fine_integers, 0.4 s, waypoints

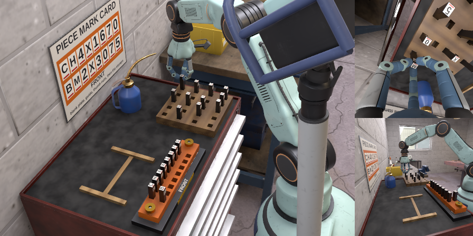R 454 -320 90, -1 1 -100, -1 100 1, 11, tips 0 -12 146, 13 6 146, -13 6 146. Base. Camera -55 838 933, 32 -70 -64, -92 -40 -2
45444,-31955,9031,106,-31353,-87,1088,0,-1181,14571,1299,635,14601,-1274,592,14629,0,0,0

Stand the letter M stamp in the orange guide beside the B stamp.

44785,-30094,16436,104,-31349,-88,0,0,-763,14365,558,323,14250,-494,274,14254,0,2,0
